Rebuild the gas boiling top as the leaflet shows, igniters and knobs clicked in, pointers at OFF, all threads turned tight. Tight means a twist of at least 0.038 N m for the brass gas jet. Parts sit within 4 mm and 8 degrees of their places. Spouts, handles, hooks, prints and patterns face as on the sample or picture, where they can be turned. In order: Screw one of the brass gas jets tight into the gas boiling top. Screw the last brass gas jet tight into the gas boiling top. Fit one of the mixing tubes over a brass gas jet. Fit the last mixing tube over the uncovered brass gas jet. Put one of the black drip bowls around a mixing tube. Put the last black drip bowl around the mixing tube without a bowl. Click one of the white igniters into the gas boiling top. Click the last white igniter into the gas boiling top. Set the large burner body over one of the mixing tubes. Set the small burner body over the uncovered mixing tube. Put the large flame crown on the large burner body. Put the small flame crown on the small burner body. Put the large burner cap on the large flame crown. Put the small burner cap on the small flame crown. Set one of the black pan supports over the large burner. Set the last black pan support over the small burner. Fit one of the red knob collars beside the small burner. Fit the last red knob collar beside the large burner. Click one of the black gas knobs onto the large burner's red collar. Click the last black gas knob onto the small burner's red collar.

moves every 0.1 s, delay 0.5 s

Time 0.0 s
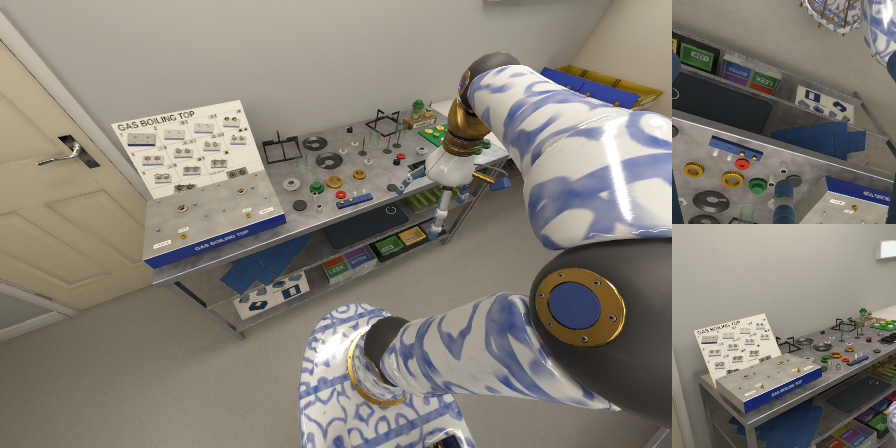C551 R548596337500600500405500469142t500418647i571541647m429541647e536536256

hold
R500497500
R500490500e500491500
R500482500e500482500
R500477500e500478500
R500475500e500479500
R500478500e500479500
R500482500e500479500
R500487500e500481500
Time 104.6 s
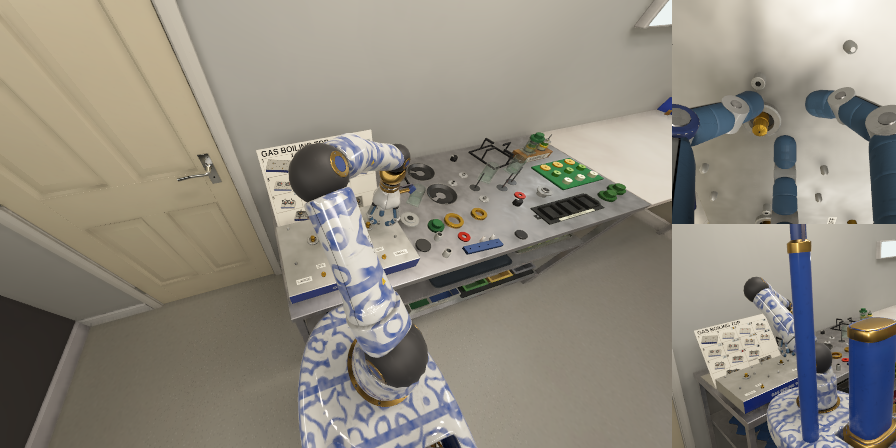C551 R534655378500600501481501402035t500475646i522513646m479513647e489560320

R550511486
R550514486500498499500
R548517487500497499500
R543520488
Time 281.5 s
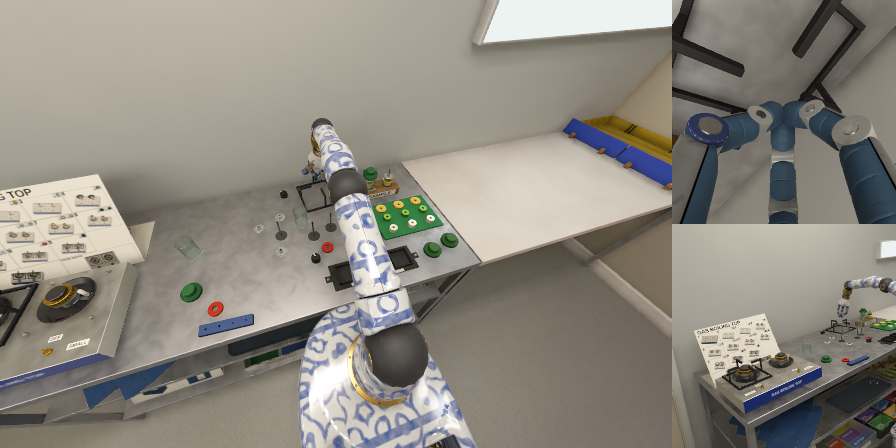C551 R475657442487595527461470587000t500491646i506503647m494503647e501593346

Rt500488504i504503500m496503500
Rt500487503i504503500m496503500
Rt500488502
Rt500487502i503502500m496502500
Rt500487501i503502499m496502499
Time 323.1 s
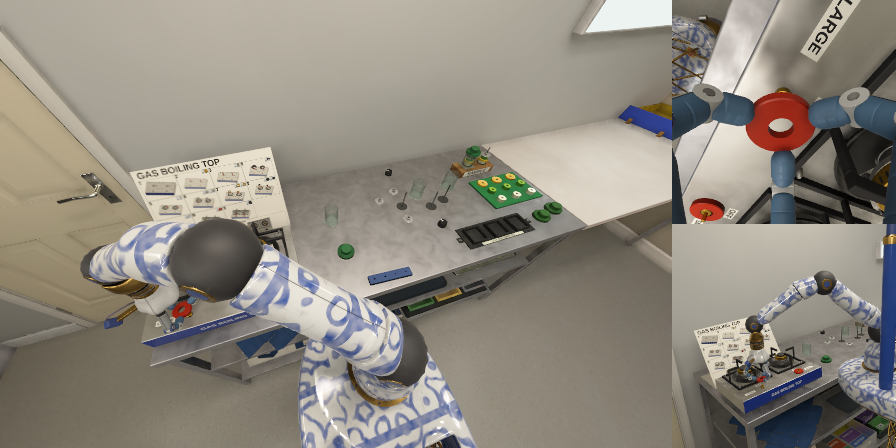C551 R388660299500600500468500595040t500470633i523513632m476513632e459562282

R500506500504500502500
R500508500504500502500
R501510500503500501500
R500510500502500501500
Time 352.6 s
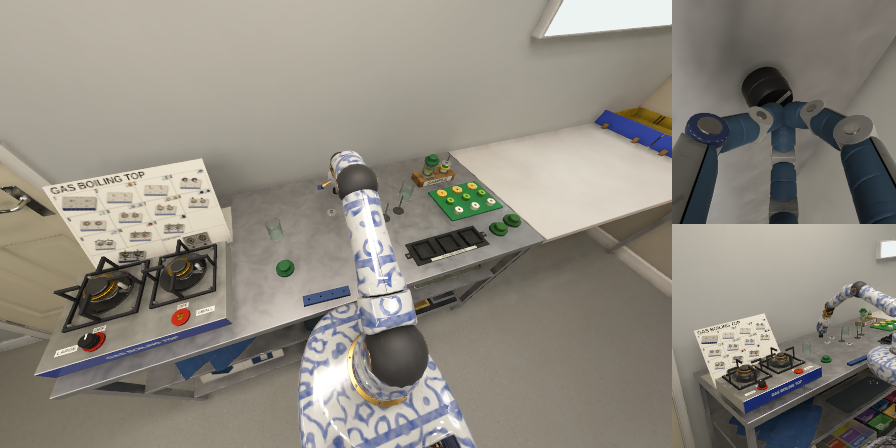C551 R495677450495586551494449586000t500493645i506504647m493503647e505588345

R484500481496500499500i496497498
R484501481496500499500
R484501481496500500500
R486500482496500500500
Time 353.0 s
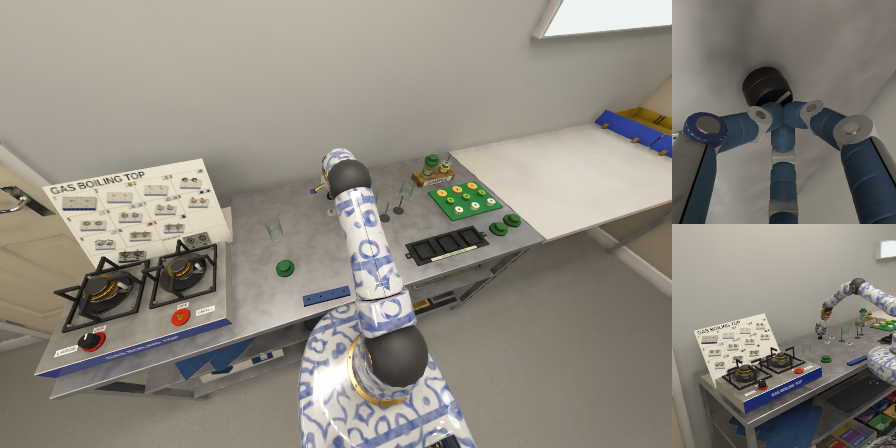C551 R487677440496589545494455589000t500492645i506503646m493503647e501582341

R486501483496500500500
R487501484496500500500
R489501486497500500500
R491501489497500500500
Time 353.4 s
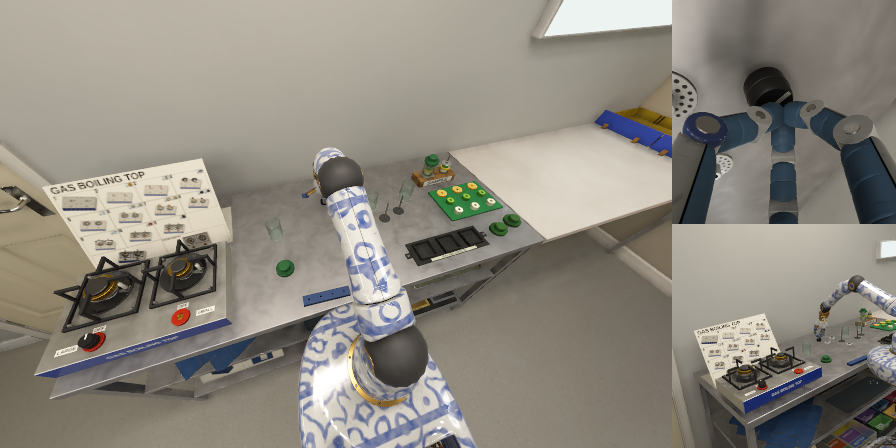C551 R480678431497592540493460591000t500492645i506503647m493503647e496578338

R493501492
R495501494
R497499496499500500500t500506497i490494493m511493493
R498494499t500517489i477486480m524485480
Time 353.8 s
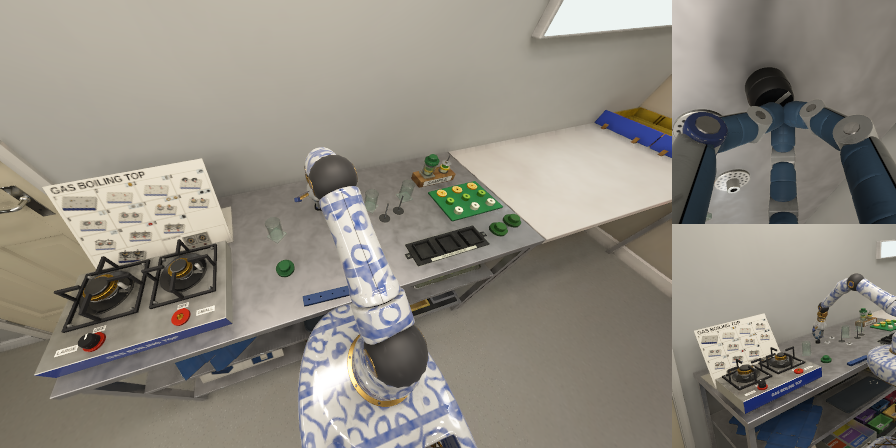C551 R474678424497593535493464593000t500492645i506503647m493503647e492575335

R500489501t500513492i483490486m518489486
R501486501t500506497i491495495m510494494
R501487501t500500499i498500499m503499499
R500492501t500498501i502502501m499501501
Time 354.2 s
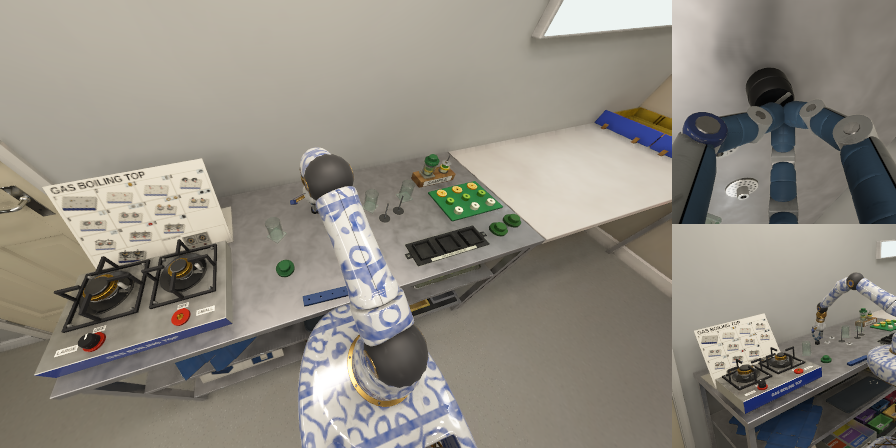C551 R471678419497595532493468594000t500492645i506503647m493503647e490574333

Rt500498501i502502501
hold
Rt500501500i499500500
Rt500495500i506504500m494504500
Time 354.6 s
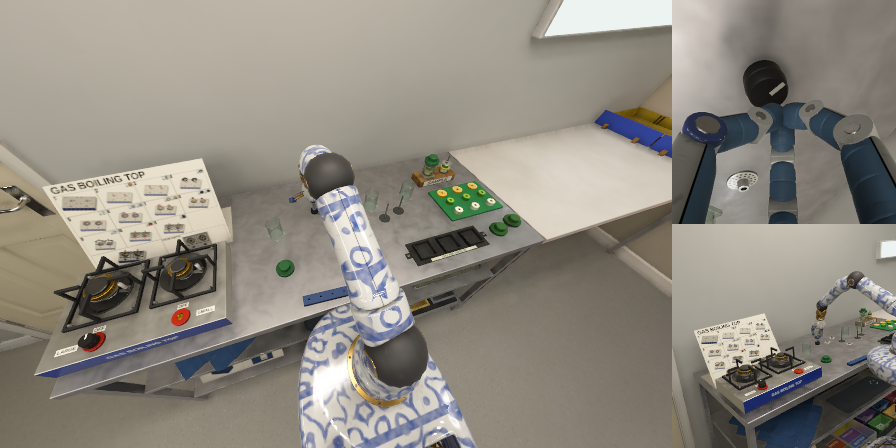C551 R470674419497595532493468595000t500492645i506502645m494502646e491572332

R500500500498496498500t500490500i510506500m490506500
R500500500495492497500t500486501i514508500m486508500
R500500500494488496500t500484500i515508500m485509500
R501501500493486496500t500488500i511507500m488507500
R500503499492485496500i507504500
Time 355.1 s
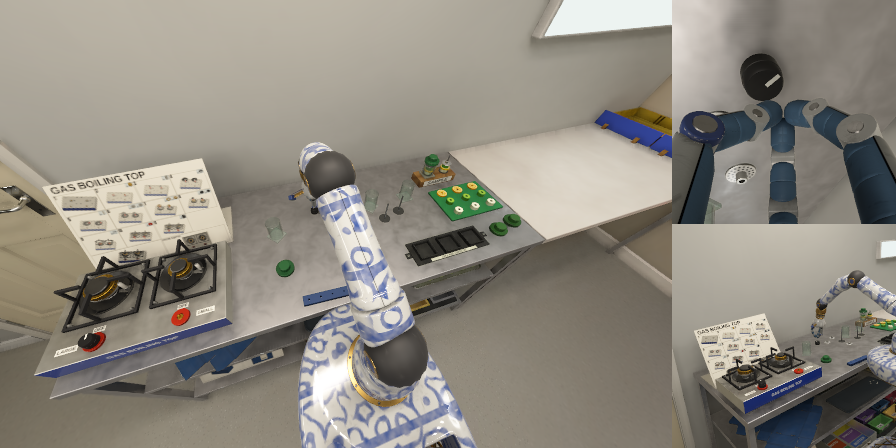C551 R470672419497595532493468595002t500490646i508504647m493503647e491571331

R500503499492485496500i503502500m497502500
R499503498492485497500
R499504498492484498500t500501500i499500500m501500500
R499503499492484498500
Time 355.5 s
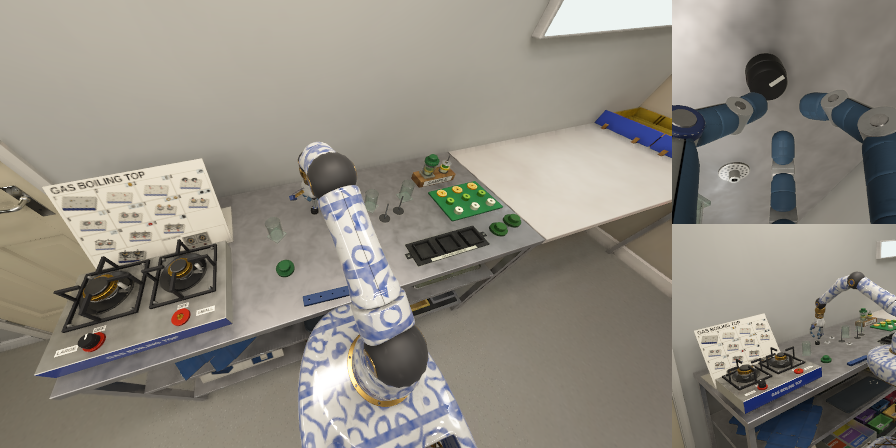C551 R470672419498597526481474595032t500475647i521512647m480511647e492573333

R500503500492485498500
R500503500494488499500
R500503500496492499500
R500501499498496500500
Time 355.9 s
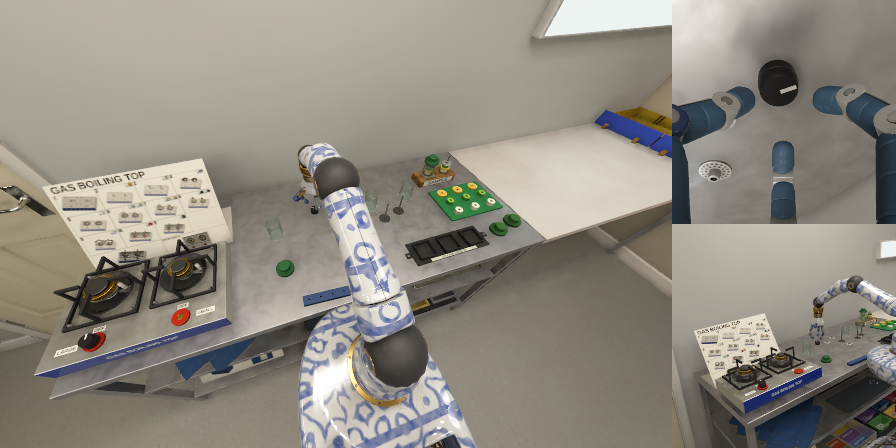C551 R470673418499599513458487590047t500469646i527516647m473515647e494580338

R500500500499499500500
hold
hold
hold
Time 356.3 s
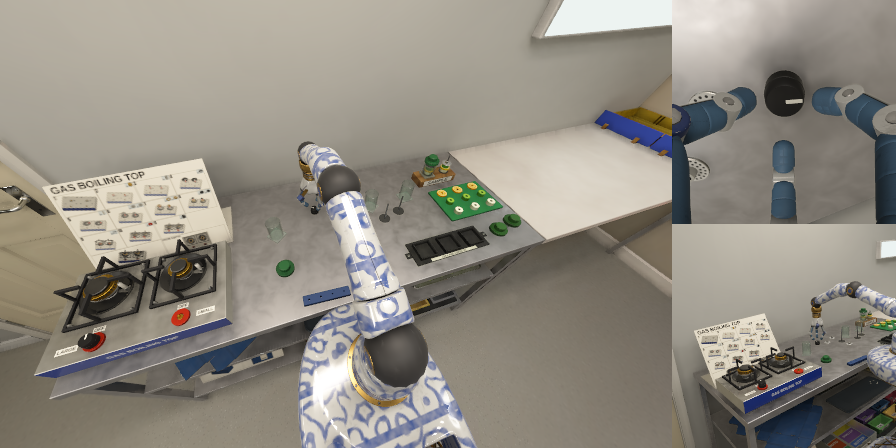C551 R470675417499600502439498579045t500470646i526516647m474515647e496588342

hold
R499507500
R499514500
R499515500
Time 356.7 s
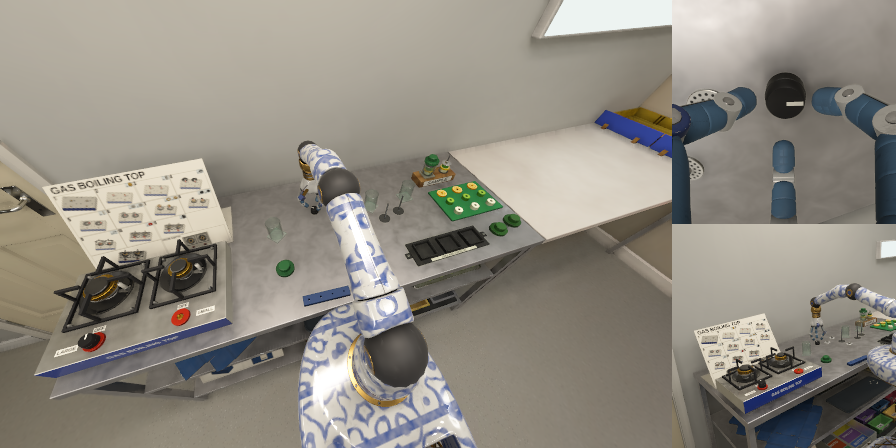C551 R470675417500600500436500577045t500470646i526516647m474515647e496590343

R500513499
R500508499
hold
hold
Rt500502500i498498500m503499500
